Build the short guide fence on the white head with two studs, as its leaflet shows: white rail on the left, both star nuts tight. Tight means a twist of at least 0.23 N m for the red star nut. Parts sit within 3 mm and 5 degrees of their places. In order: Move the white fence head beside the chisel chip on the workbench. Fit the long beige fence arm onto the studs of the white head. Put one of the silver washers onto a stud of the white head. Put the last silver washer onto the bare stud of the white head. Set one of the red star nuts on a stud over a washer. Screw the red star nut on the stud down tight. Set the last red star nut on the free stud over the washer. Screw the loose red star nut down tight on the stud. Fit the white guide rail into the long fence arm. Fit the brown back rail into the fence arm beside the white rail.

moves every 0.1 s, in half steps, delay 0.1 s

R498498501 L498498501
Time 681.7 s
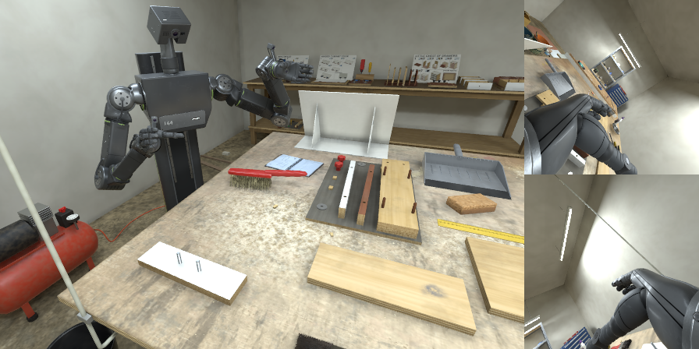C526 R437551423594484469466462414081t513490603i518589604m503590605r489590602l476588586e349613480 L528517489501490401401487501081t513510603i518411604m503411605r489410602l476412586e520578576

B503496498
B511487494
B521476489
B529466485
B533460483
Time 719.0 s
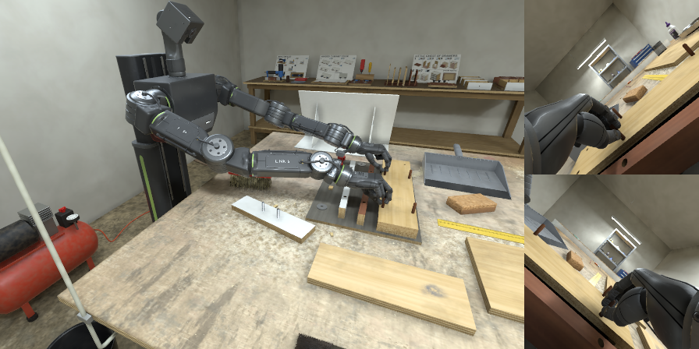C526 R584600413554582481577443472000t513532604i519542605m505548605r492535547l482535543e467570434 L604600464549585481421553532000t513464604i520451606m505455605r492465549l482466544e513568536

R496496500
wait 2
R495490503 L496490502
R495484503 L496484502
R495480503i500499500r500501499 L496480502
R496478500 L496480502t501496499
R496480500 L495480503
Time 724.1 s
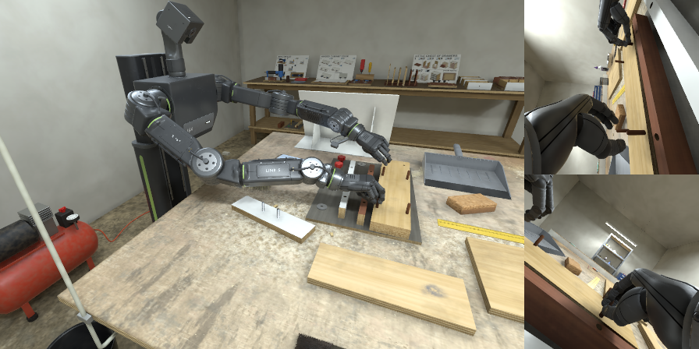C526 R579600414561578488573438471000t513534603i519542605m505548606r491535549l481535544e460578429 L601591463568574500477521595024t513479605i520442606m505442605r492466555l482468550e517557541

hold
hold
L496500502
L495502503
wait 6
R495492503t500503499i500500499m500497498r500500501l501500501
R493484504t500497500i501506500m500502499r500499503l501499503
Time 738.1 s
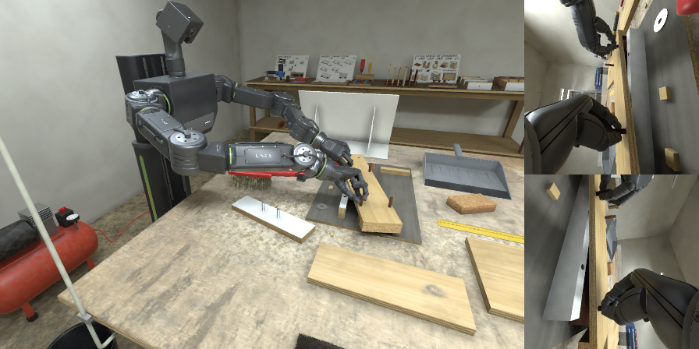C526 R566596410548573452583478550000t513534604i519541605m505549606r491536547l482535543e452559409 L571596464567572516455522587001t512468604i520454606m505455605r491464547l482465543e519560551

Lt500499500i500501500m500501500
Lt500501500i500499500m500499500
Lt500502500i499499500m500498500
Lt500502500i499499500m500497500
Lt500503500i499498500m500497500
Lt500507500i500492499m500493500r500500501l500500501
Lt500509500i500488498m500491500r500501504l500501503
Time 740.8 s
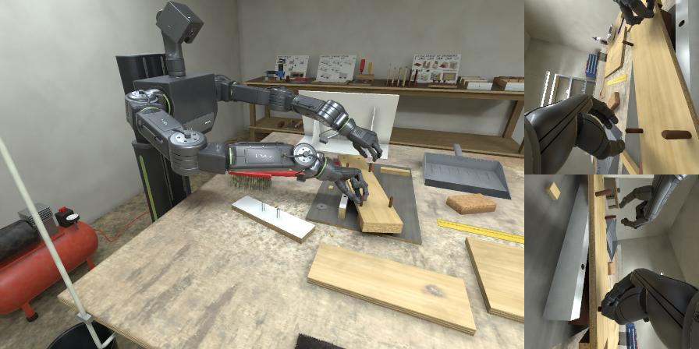C526 R566596410548573452583478550000t513533604i519541604m505548606r491536547l482535543e452559409 L590587462552583523442514581025t512479604i520442605m505442605r492466555l482468550e517552537

hold
hold
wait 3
L496512502499498498500
L496526500
L496534500501498497500e495512489
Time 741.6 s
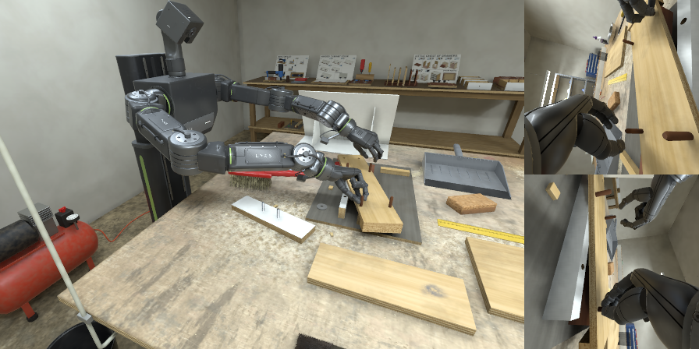C526 R566596410548573452583478550000t513533604i519541604m505548606r491536547l482535543e452559409 L590588462552582523442514580025t512479604i520442605m505442605r492466555l482468550e516552536

L496534500
L496530502
L496526502
L497516504
hold
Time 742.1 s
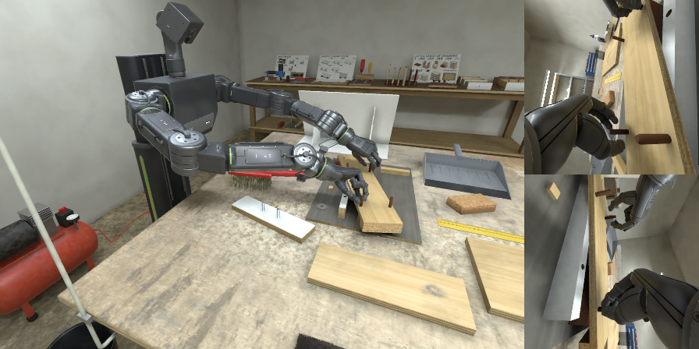C526 R566596410548573452583478550000t513533604i519541604m505548606r491536547l482535543e452559409 L590595461552582524442515580025t512479604i520442605m505442605r492466555l482468550e516555535

hold
hold
Lt501497500i500502500m501503500
Rt499507497 Lt501495500i500504500m501505500
Li500504500m500505500
Lt500496500i500505500m500505500
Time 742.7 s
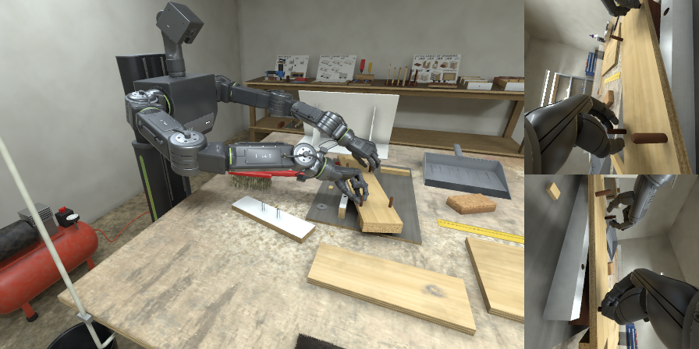C526 R566596410548573452583478550000t513533604i519541604m505548606r491536547l482535543e452559409 L590595461553582524442515580018t513476604i520445605m506445605r492466555l482468550e515556535

Lt500496500i500505500m500505500
Lt500496500i500505500m500505500
Lt500496500i500505500m500505500
Lt500496500i500505500m500501500
Lt500496500i500505500
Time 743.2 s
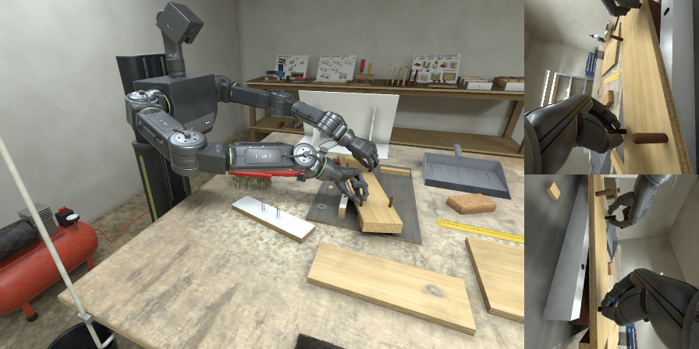C526 R566596410548573452583478550000t513533604i519541604m505548606r491536547l482535543e452559409 L590595461553582523442515580006t513470604i520452605m506452606r492466555l482468550e515556535

Lt500496500i500501500
Lt500499499i499502499m500502499
Lt500495498i499504498m500505498r500500499l501499499
Lt501492497i499506498m499506498r500500497l501500498
Lt500494498i499504499m499504499l501500498
Ll500500498
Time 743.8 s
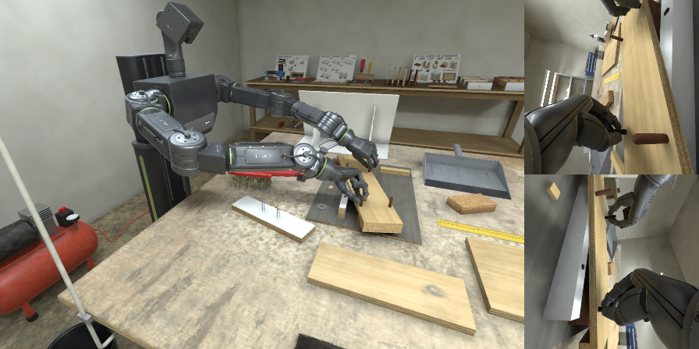C526 R566596410548573452583478550000t513533604i519541604m505548606r491536547l482535543e452559409 L590595461552582524442515580002t513468604i520454605m505453605r492466553l482467549e515556535

Lm500502499r500500498l500500498
Lr500500498l500500498
hold
Li499504498r500499498l500499498
R499490503 L498492501
R499476503 L498478501
R497464504 L497466504
R497458504 L497458504
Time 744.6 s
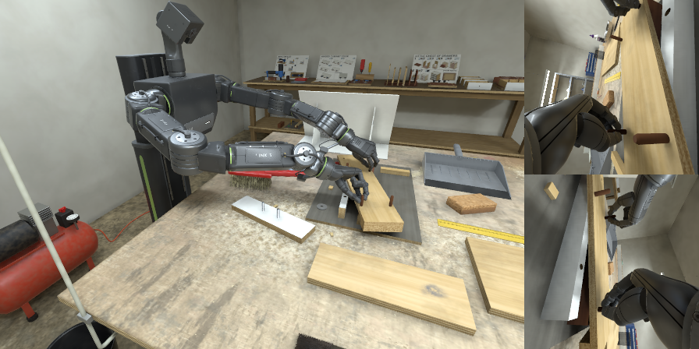C526 R566595410548573452583478550000t512533604i519541604m505548606r491536547l482535543e452558409 L590595461552582524442515580002t513468604i520454605m505453605r492465549l482466545e515555535

R496456502e505470497 L495456504
R496456502e501472497 L496454502t501493498r500499499l500499499
R498458510 L496456511t501492498i499505499m500503499
R499462525500498500500 L497460526500498500500t500491497i499506498m500503498r500499498l500499499
R501470544 L498470546t500492497
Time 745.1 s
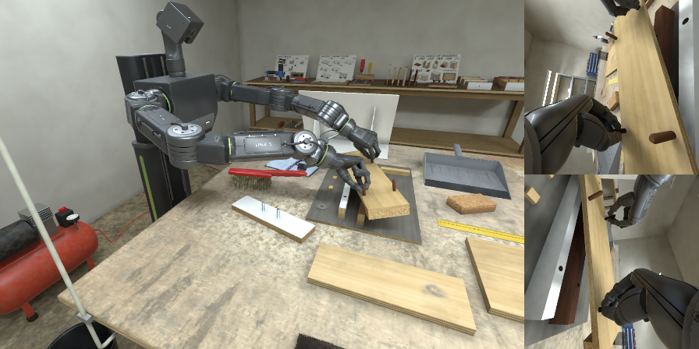C526 R566586410549573452583478550000t513533604i519541604m504547606r491536547l482535543e452553408 L590586462553582523442515580001t513467604i520454605m505453605r492464549l482465544e516551536

R503480561 L500480564l500500499
R506490571500498500500 L500490573500496500500
R506496575500496500500 L501496580
R505496573 L499498576500496500500e511498568
R503498565500496500500 L500500569
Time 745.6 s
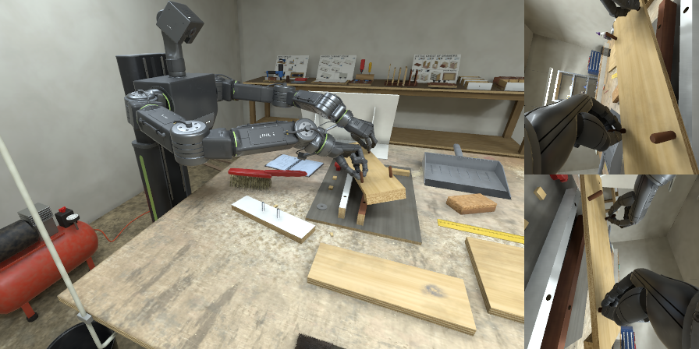C526 R568583422549573453583478552000t513533604i519541604m504547606r491536547l482535543e455553411 L590582474552582524440515579000t513467604i520455605m505454605r492464547l481465543e520551549

R502498550 L499498552
L497498530
R499498512 L497498513
hold
L498498501500498500500
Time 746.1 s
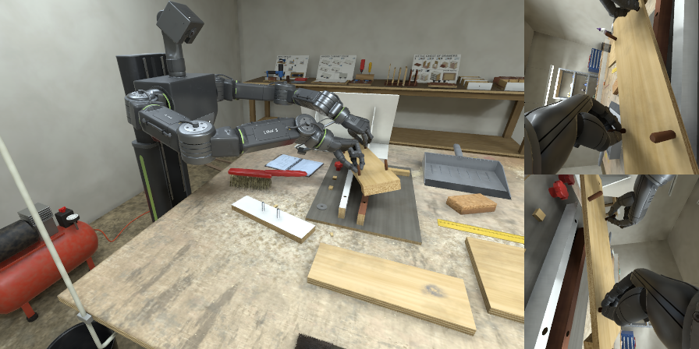C526 R569583431550573454582478553000t513533604i519541604m504547606r491536547l482535543e458554413 L591582484552582525439515578000t513467604i520455605m505454605r492464547l481465543e521550559

hold
hold
Rt498506498m500493496
hold
hold
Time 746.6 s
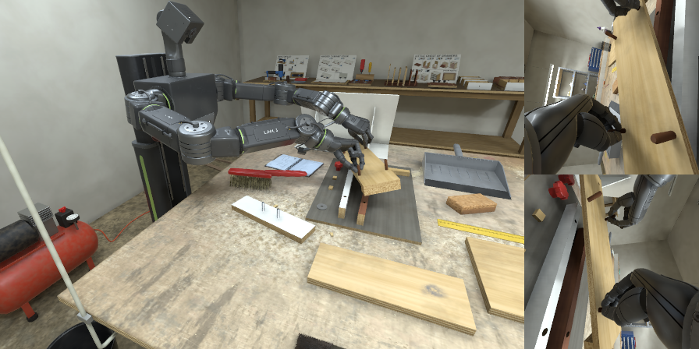C526 R569583431550573454582478553000t513533604i519541604m505547605r491536547l482535543e458554414 L591582484552582525439515578000t513467604i520455605m505454605r492464547l481465543e521550559

R495496498
hold
hold
L496496502
hold
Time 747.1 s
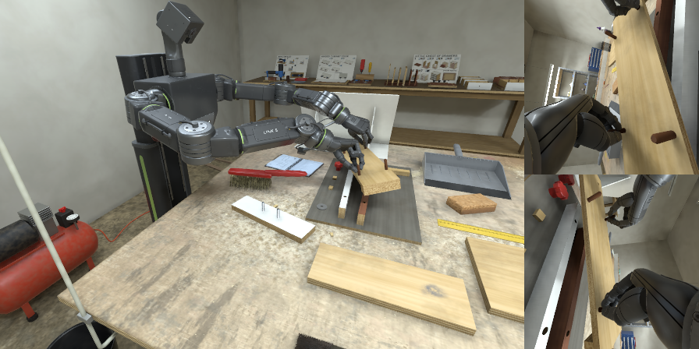C526 R569583431550573454582478553000t513533604i519540604m505547605r491536547l482535543e458554413 L591582483552582525439515578000t513467604i520455605m505454605r492464547l481465543e521550559

hold
hold
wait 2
B500499497
B498498488
B497496476
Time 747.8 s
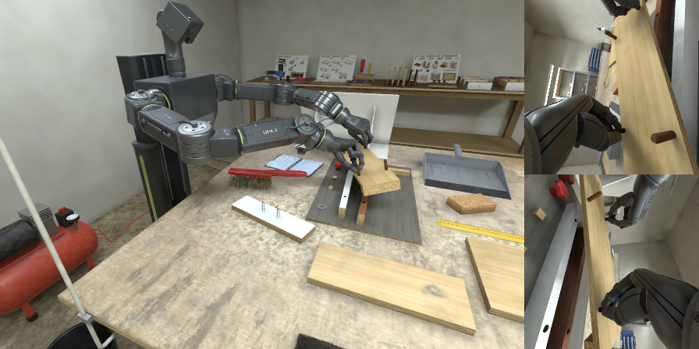C526 R568583430549573453582478553000t513533604i519540604m505547605r491536547l482535543e457554413 L590582482552582525439515578000t513467604i520455605m505454605r492464547l481465543e521550558

B495493464
B493491453
B492490443
B491489435
B490487429
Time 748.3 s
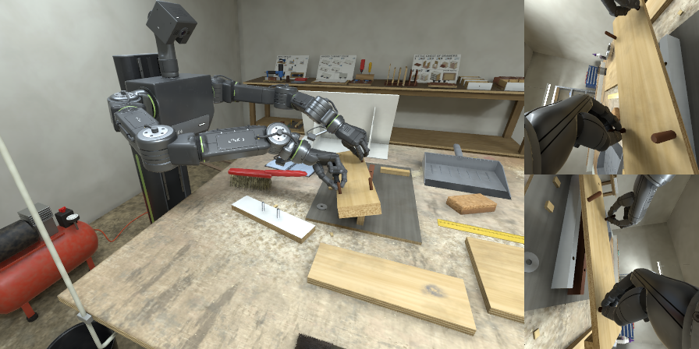C526 R545583401541573446590478538000t513533604i519540604m505547605r491536547l482535543e436554405 L576582449555582515454515587000t513467604i520455605m505454605r492464547l481465543e521550539

B490487426
B490487425
Lt499492497m500502500 B490487426
B490487429
B491488435
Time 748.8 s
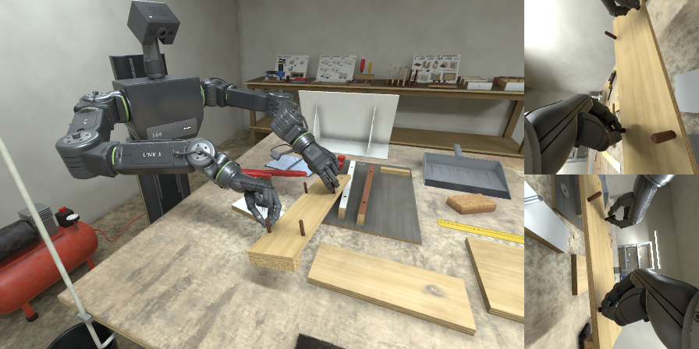C526 R498583364524573436597478511000t513533604i519540604m505547605r491536547l482535543e395554397 L541582401557582499480515597000t513467604i520455605m505453605r492464547l481465543e513550503

Li498506498m500504498 B492490443
B493491452
R502498504 B495493463
B497496475
B499498488
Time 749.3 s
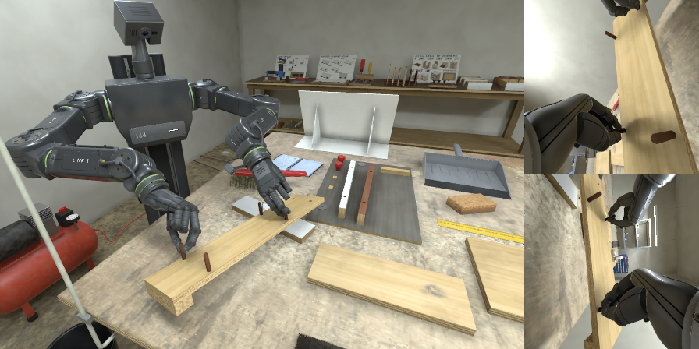C526 R461583347512573433597478493000t512533604i519540604m505547605r491536547l482535543e364554400 L510582375557582489498515599000t513467604i520455605m505453605r492464547l481465543e501550479

hold
hold
hold
hold
hold
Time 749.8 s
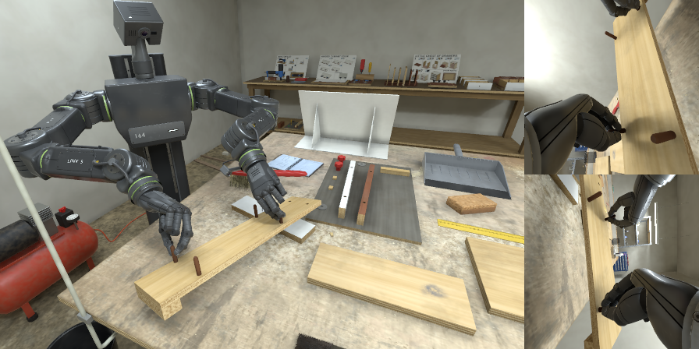C526 R460583346511573433597478492000t512533604i519540604m505547605r491536547l482535543e361554400 L509582374556582488499515599000t513467604i520455605m505453605r492464547l481465543e500550476

hold
R517498521506498504500 L516498523506498504500
R535500541512498507500 L535500543512498507500
R552500557516498510500 L551502562517498512500
R561500566519496511500 L558502569520496513500
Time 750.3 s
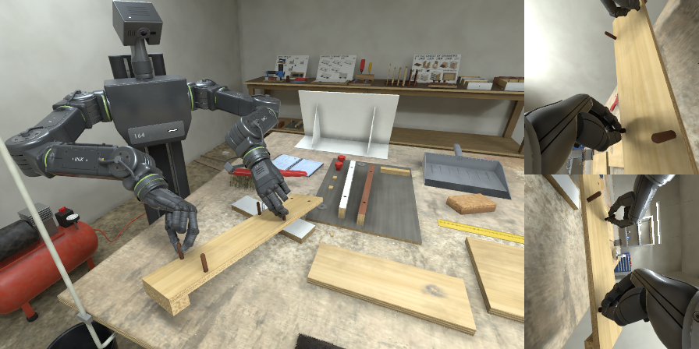C526 R463583350510577436598481492000t512533604i519540604m505547605r491536547l482535543e363553400 L512583378554584492498511599000t513467604i520455605m505453605r492464547l481465543e502550478

R564500567520496513500 L561504570520496513500
R561502566520496513500 L558504569521496512500
R553502559519498511500 L553502563519498511500
R545500551516498510500 L544500554516498510500
R527498533 L527500536
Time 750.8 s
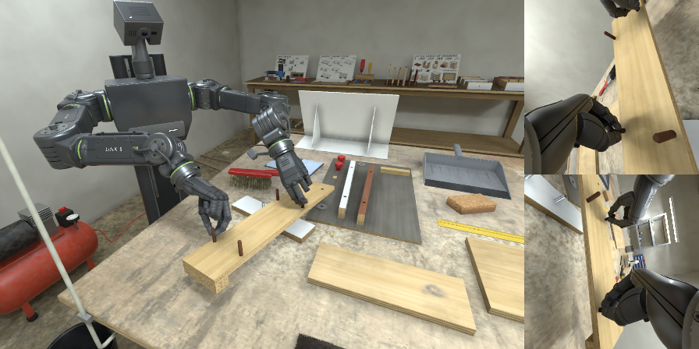C526 R476584363504585448599491492000t512533604i519540604m505547605r491536547l482535543e378551404 L525584392547588505496496600000t512467604i520455605m505453605r492464547l481465543e508549487

R511498519 L511498519506498504500
hold
R496498502
hold
hold
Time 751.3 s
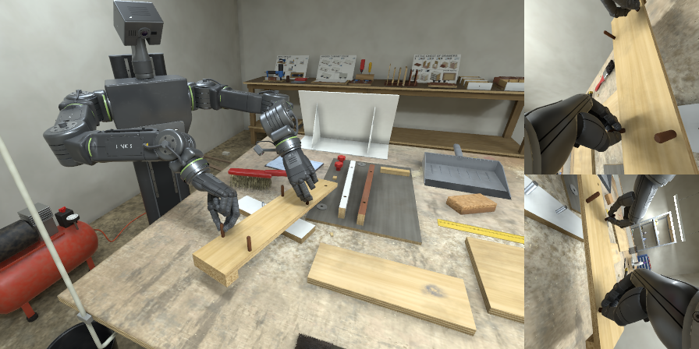C526 R479585366502587451599493492000t512533604i519540604m505547605r491536547l482535543e382550406 L527584396544589509495493600000t512467604i520455605m505453605r492464547l481465543e509549490

hold
hold
L496496500
hold
Rt499507497
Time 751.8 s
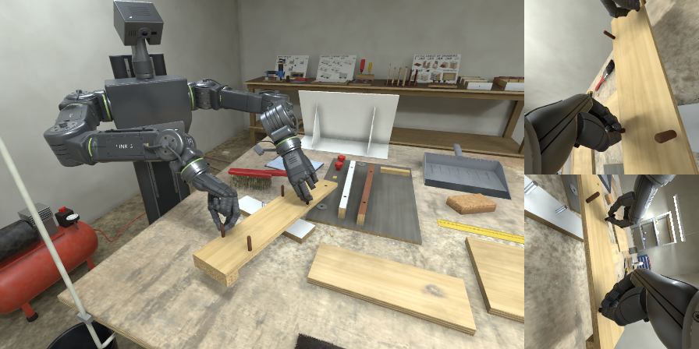C526 R479585366502587451599493492000t512533604i519540604m505547605r491536547l482535543e382550406 L527584396544589509495493600000t512467604i520455605m505453605r492464547l481465543e509549490

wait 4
Rt501508498m500495498
hold
hold
hold
Ri499496499
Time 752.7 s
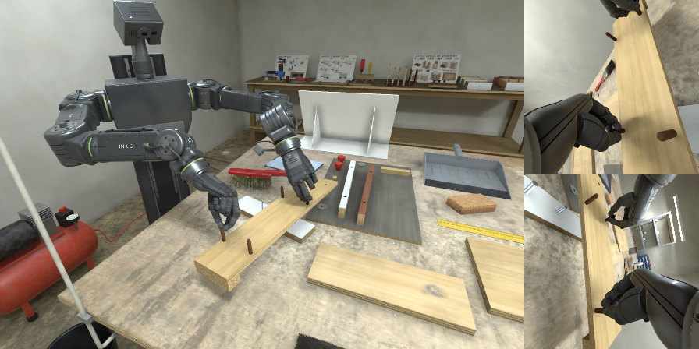C526 R479585366502587451599493492000t513536603i520541605m505546605r491536547l482535543e382550406 L527584396544589509495493600000t513467604i520455605m505454605r492464547l481465543e509549490

Lt501492498i499504499m500505498
Rt501504499i499497499m500500499r500500501l500500501
Rt501496500i501505500m500506501r500500503
Rt500487501i501513501m501513502r500498506l501498504
Rt500485501i502516501m500514501r500498507l501498506
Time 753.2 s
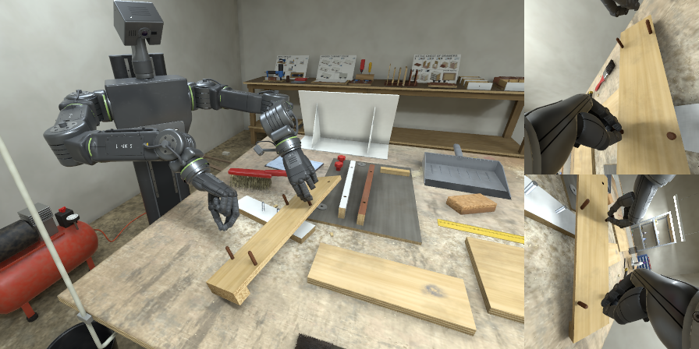C526 R479585366502587451599493492000t512535603i520542605m505545604r491536548l482535543e382550406 L527584396544589509495493600000t513467604i520456606m505454605r492464547l481465543e509549490

Ri500512500
Rm500504500l500499503
Rr500500501
Rl500500501
hold
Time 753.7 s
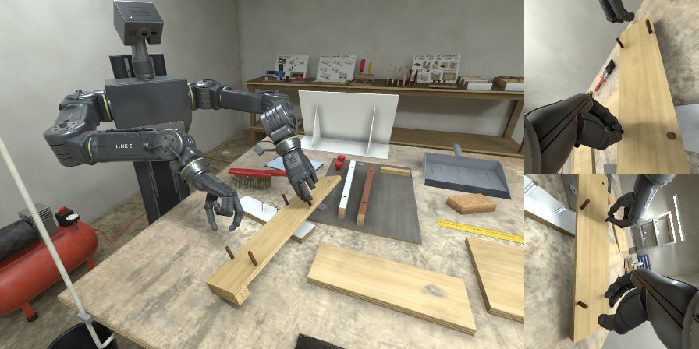C526 R479585366502587451599493492026t512520604i520558605m505559605r491534555l482533550e382550406 L527584396544589509495493600000t513467604i520456606m505454605r492464547l481465543e509549490

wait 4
R496498500
hold
hold
hold
L502512504
L506528504e499508503
L512540505
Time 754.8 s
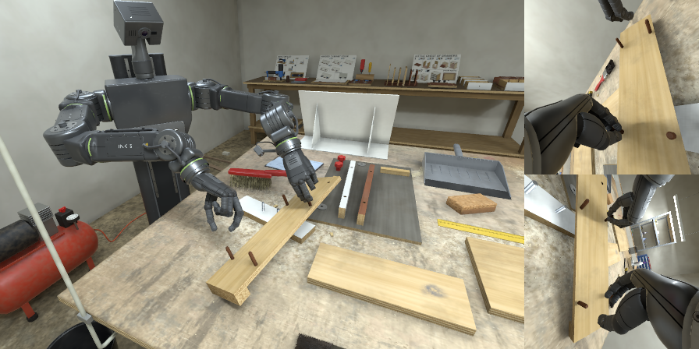C526 R479585366502587451599493492026t512520604i520558605m505559605r491534555l482533550e382550406 L528586396544589509495493600000t513467604i520456606m505454605r492464547l481465543e509549490

L512542505
L512542505
L512542505
L512542505
L511540504t501490497i499505498m499506498
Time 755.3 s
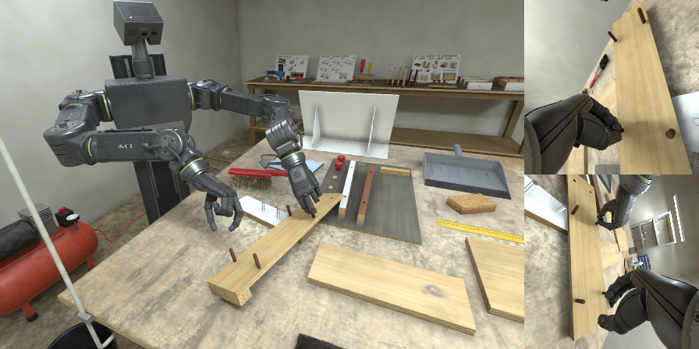C526 R479585366502587451599493492026t512520604i520558605m505559605r491534555l482533550e382550406 L531595396544589509495493600000t513467604i520456605m505453606r492464547l481465543e509552491

L506534504
L501524502
hold
L496502502499500498500t501492497m500507496
hold
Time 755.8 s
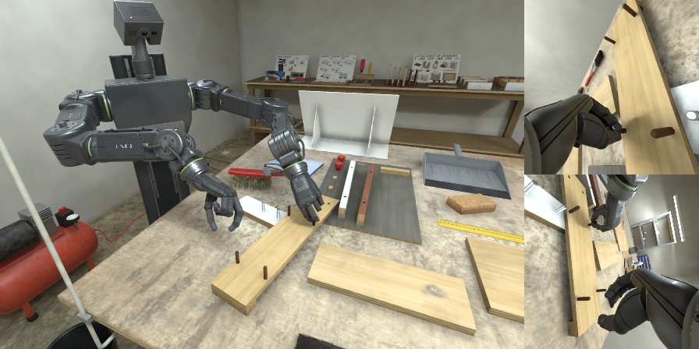C526 R479585366502587451599493492026t512520604i520558605m505559605r491534555l482533550e382550406 L532601397544589509495493600000t513466604i520456605m504453607r492464547l481465543e509555491

hold
L498500501
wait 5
R496502495 Lt500495498i499502499m500504498
R493504490499498498500 Lt500499500i500499500m500501500
R490506485496498497500 Lt500501500m500499500
R488506479 L498496501t500502500i500498500m500498500
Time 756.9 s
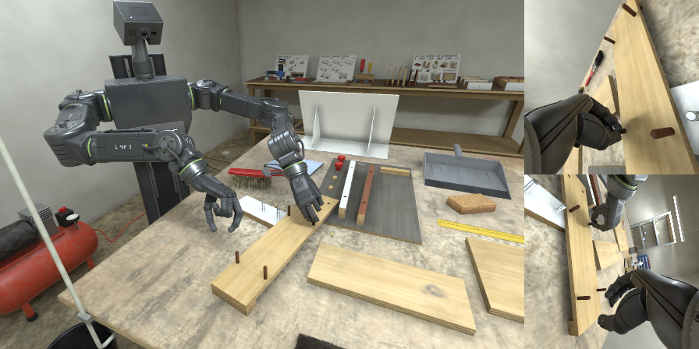C526 R479585365503587451599493493026t512520604i520558605m505559605r491534555l482533550e382550406 L532601397545589509495493600000t512467604i520456605m504453607r492464547l481465543e509555491

R488506475495498498500 L498482501t500502500i500497500m500498499
R489508472495498498500 L498464501t500503500i500496500m500497499
R488510470494498496500 L496450502t500508500i501489500m500493499r500500501l500500501
R485510469494498496500 L490448503t500510500i500485500m500490500r500502505l501502505
R483510466494498496500 L469458504495506498500i500490500m501493500r500501504l500501503
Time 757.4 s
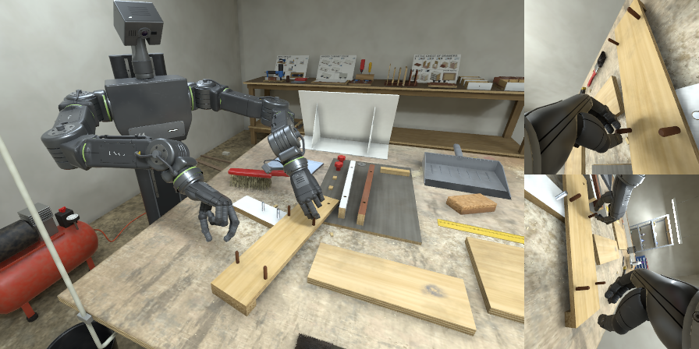C526 R477587360504585448599491494026t512520604i520558605m505559605r491534555l482533550e381552406 L532598397545589509495493600007t512470605i520452605m504449606r492464547l481465543e509554491

R483510466496498495500 L445470507491510495500i499496500e511490522
R486510467495498494500 L424482508486514494500r500500502l501501502
R485510469494498496500 L413490509483514493500l501501503
R487508473494498496500 L408498507483516493500
R489508477 L406500508483516493500r500500502
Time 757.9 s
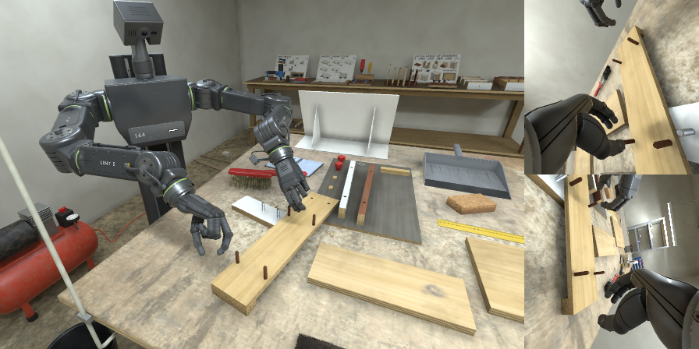C526 R474589352508583445599488496026t512520604i520558605m505559605r491534555l482533550e379554405 L521591398548588499502500600026t512479605i520441605m505441606r492466553l482467548e512552496

R490506480496498497500 L406500508483516493500l500500501
R493504486496498497500 L407500510484516495500
R492502488 L417500507486516494500r500501501
R493502490 L432500507488512495500
R495500494497500499500 L458498505
